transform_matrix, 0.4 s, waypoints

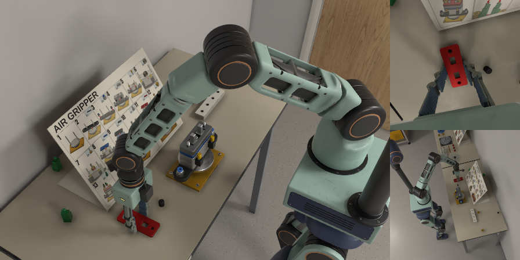R 448 309 24, 0 0 -100, 3 -100 0, 47. Base. Camera -3 801 1054, 34 -61 -72, -87 -50 1
matrix: 0.999 0.035 0.003 0.448 0.035 -0.999 0.000 0.309 0.003 0.000 -1.000 0.024; gripper: 0.047
base: 0.000 0.000 0.000

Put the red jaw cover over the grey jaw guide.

matrix: 0.998 0.056 0.002 0.447 0.056 -0.998 0.000 0.304 0.002 0.000 -1.000 0.050; gripper: 0.038
